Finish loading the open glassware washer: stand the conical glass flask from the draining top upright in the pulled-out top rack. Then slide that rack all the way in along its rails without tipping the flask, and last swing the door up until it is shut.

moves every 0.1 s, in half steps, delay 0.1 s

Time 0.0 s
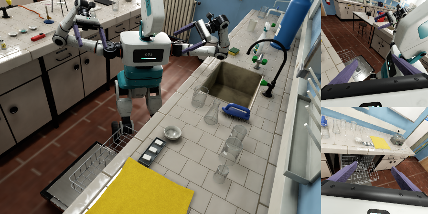C541 R427647530538553424423473443128e358672597 L540642561415551486465464586128e622669606

hold
R500496500 L500496500
R500486500e500484500 L500484500e500484500
R500470500e499470498 L500470500e501470502
R500458500e500458500 L500458500e500458500
R500448500e501448508 L500450500e497452497
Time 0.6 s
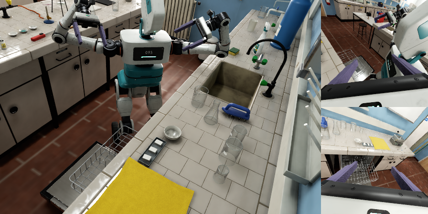C541 R427643530538553424423473443128e358668597 L540637561415551486465464586128e622665606

R500448500e501448508 L500450500e496452495
R500456500e501456502 L500458500e499458498
R500458500e500458500 L500458500e500458500
R500460500e499460498 L500460500e501460502
R500460500e499460498 L500460500e500460500
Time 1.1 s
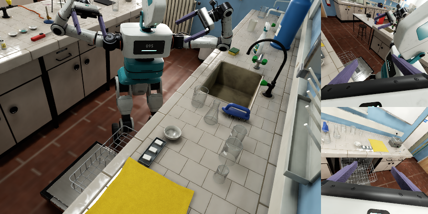C541 R427629530538553424423473443128e359655598 L540624561415551486465464586128e621653605

R500458500e500458500 L500458500e500458500
R500456500e500456500 L500456500e500456500
R500460500e500460496 L500460500e501458502
R500470500e498472488 L500470500e504466505
R502484499e498486488 L500484500e504480505
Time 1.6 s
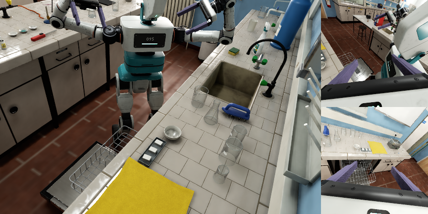C541 R427618531538553424423473443128e359644598 L540613561415551486465464586128e621642605

hold
hold
hold
hold
L501502497500498500460
L511512485503494497460
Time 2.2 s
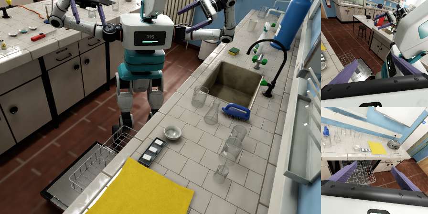C541 R427617530538553424423473443128e358642597 L540612561415551486465464586128e622639606

R500500500 L522526468505488492460
L533540451506480487500
L543552439507472485460
L550558434509470484480
L551560431511470483500
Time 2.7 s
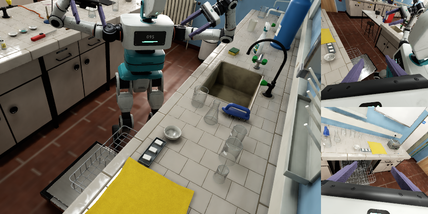C541 R427617530538553424423473443128e358642597 L547620551422559477449464578073e622640607

L548560430510468481500
L549558432510468481500
L552558433508470482500
L552558433508470482500
L552558433508468482500
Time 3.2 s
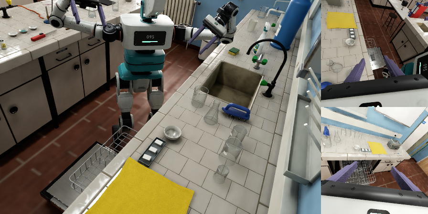C541 R427617530538553424423473443128e358642597 L561637532442573464424468557071e622640605

L552558433510468481500e492492486
L552558435510470481500
L552556435508470482500
L552558433508468482500
L552558435508468482500
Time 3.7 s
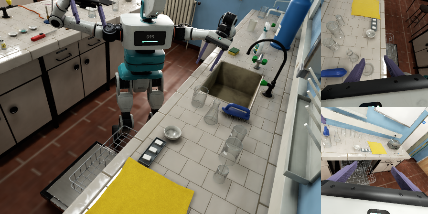C541 R427617530538553424423473443128e358642596 L577655512469585458406479527071e618639598

L552556435508470482500
L551556438508470482500
L550554440509470484500
L547550444507472485500
L536540454506478487500
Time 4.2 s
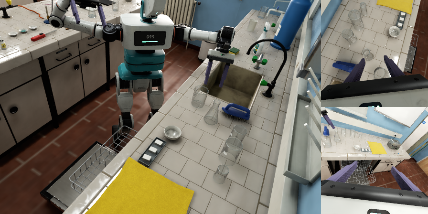C541 R427617530538553424423473443128e358642597 L589668497493591460400492501071e613639589

L525528469503484490500
L513512484
L504504494499498498500
hold
L498500501
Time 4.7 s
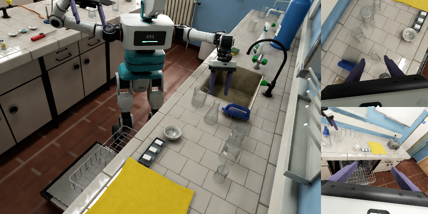C541 R427617530538553424423473443128e358642597 L595675489504593463401499488071e608639583

L500502500
L501516497
L503532492500498500500
L505544485
L504550481
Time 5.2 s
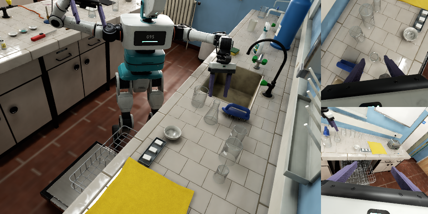C541 R427617530538553424423473443128e358642596 L595679489504593463401500488071e609641583

L504554481
L504552481
L502542484
L501532487
L502516493
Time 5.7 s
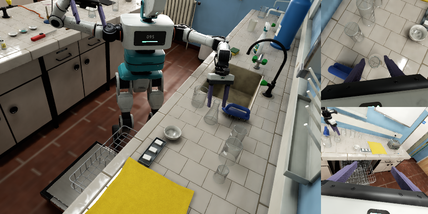C541 R427617530538553424423473443128e358642596 L596692484504593463401500488071e608647581

hold
hold
L500500500500500500460
L500500500500500500460
L500500500500500500460
hold
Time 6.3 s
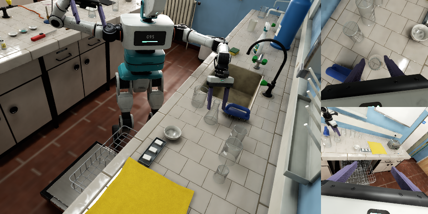C541 R427617530538553424423473443128e358642596 L597694483504593463401500488071e607648580

L500500500500500500460
L500500500500500500460
L500500500500500500490
L500500500500500500490
L499496498500500500490
L497478497
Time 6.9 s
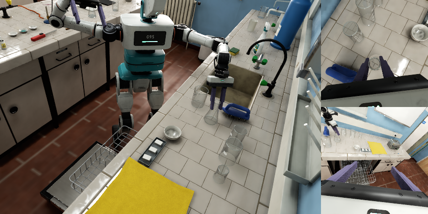C541 R427617530538553424423473443128e358642596 L597694483504593463401500488037e607648580

L492454495
R498500501 L481434490
L471428485
L469440486
L474458488
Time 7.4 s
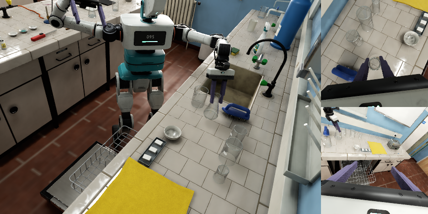C541 R427617530538553424423473443128e358642596 L592680480504593463401500488037e603641576

L486478492
L495492498
hold
hold
L478500509500504500500
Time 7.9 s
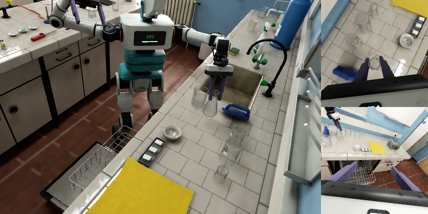C541 R427617530538553424423473443128e358642596 L589676479504593463401500488037e599638574

L450500515500510500500
L424500520500514500500
L405500526502516499500
L396498529502518499500e493492498
L394498530501520502500
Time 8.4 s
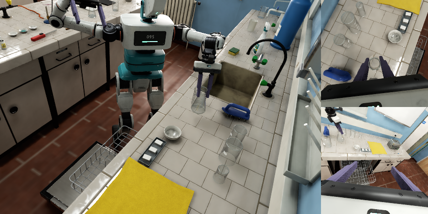C541 R427617530538553424423473443128e358642596 L571676484501593462400501499037e600639575

L394498532501520502500
L394500530501518502500
L394498530500518500500
L394498530500520500500
L394500530500520500500
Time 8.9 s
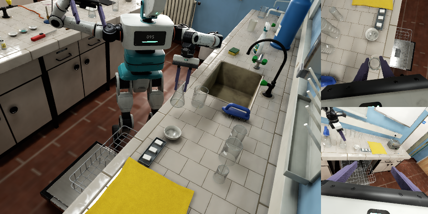C541 R427617530538553424423473443128e358642597 L542676493494593463401500517037e595637571

L394502530501518502500
L394504530501518502500
L394510532500520500500
L396520531500520500500
L400530530500518500500
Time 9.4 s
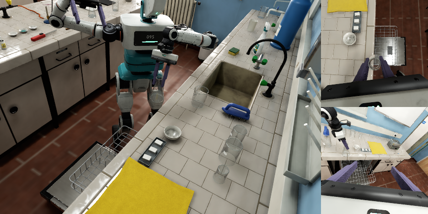C541 R427617530538553424423473443128e358642597 L513678501488593464406501534037e584636565

L406544528501516502500
L411556525501516502500
L421568522500514500500
L431576520500514500500
L443586518500512500500
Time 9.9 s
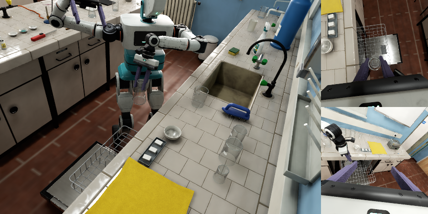C541 R427617530538553424423473443128e358642597 L489693508483593467412500547037e570641559

L454594513501508502500
L466600511501506502500
L477604507
L487606505500502500500
L493606503500502500500
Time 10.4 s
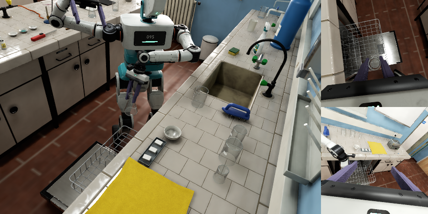C541 R427617530538553424423473443128e358642597 L479720511480593469415500553037e564654556

L496606501
L500606500
L503606501
L503606501
L500606500e485550510
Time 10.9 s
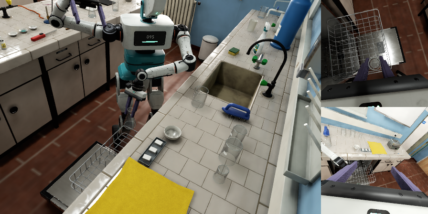C541 R427617530538553424423473443128e358642597 L478752511480593469415500553037e561673558

L500606500
L500606500
L500604500
L500600500
L503594501
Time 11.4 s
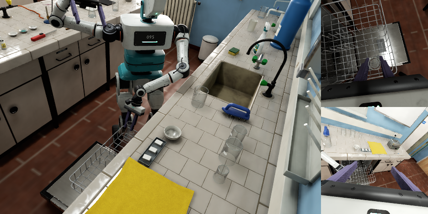C541 R427617530538553424423473443128e358642597 L478782511480593469415500553037e553688563

L500572500
L500552500
L500536500
L502528499
L502514499
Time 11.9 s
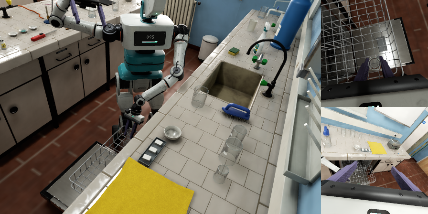C541 R427617530538553424423473443128e358642597 L478795512480593469415500553037e548696567

L500504500
hold
hold
L500502500500500500526
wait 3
L500500500
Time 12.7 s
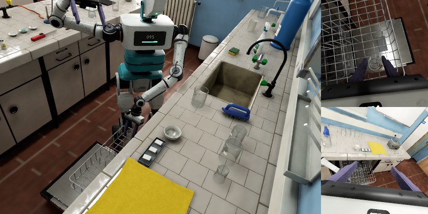C541 R427617530538553424423473443128e358642597 L478797511480593469415500553063e547697567

hold
L500486500
L500462500498500501500
L499434498496498501500
L499410498496498501500e539448474
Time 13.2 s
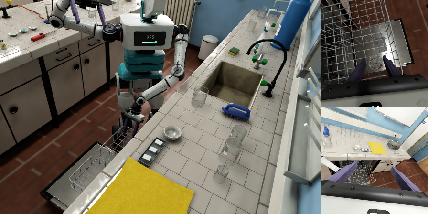C541 R427617530538553424423473443128e358642597 L478791512480592467415500553063e549695566

L499396498495498504500
L499392498495498504500
L501390497497498503500
L501388497496498501500
L502388495496498501500
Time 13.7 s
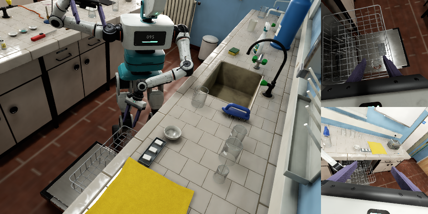C541 R427617530538553424423473443128e358642597 L478762511477590463414500551063e560681560

L504390494494498502500e524440489
L505390492495496504500e522438491
L507390491497496503500e517440494
L508390488496498501500e518442497
L510390488494498502500e515444499
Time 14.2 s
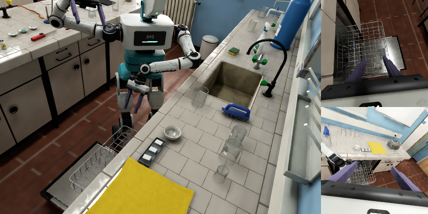C541 R427617530538553424423473443128e358642597 L480732509476587458413500549063e567664557

L510390488494496502500e514444503
L513392484494496502500e512442504
L514392482494496502500e513446506
L516392481495494504500
L517392478495494504500
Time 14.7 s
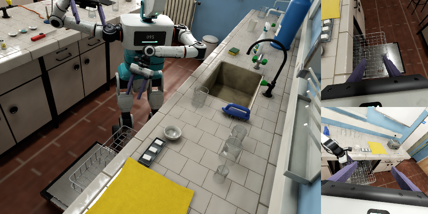C541 R427617530538553424423473443128e358642597 L483701505476584452411501546063e571649558

L519392478494496502500
L521392477493496503500
L523394476493494503500
R500500500500500500460 L524396474494492502500
R500500500500500500460 L525396471494494502500
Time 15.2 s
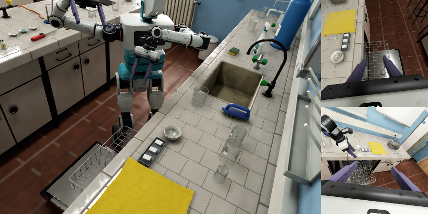C541 R427617530538553424423473443128e358642596 L489672499476581446409500541063e574636561

R500500500500500500460 L525396471493494503500
R500500500500500500460 L529396470493494503500
R500500500500500500460 L530396467493494503500
R500500500500500500460 L532398466492492501500
R500500500500500500460 L532398466492492501500
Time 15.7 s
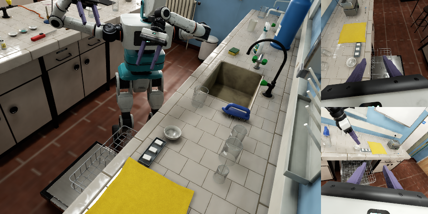C541 R427617530538553424423473443053e358642596 L497643490477577440407500536063e572624565

R500500500500500500460 L532398466493492503500
R500500500500500500476 L533400464493492503500
L532402466493492503500
L527414470493494503500
L521436477494496500500
